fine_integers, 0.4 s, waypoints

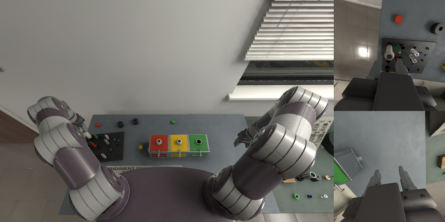R 332 -425 950, 1 0 -100, -11 -99 -1, 52. L 435 531 934, -1 -1 -100, 1 -100 1, 40. Base. Head 0 55. Camera 15 1 1738, 57 0 -82, 0 -100 0
33178,-42525,95007,-31318,1679,-229,5212,43519,53101,93371,31357,98,-102,3990,0,0,0,14,9590

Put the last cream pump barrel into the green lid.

33179,-42525,95007,-31309,1678,-228,5212,43547,53039,91349,31359,98,-98,3989,-12,-2,0,42,9605
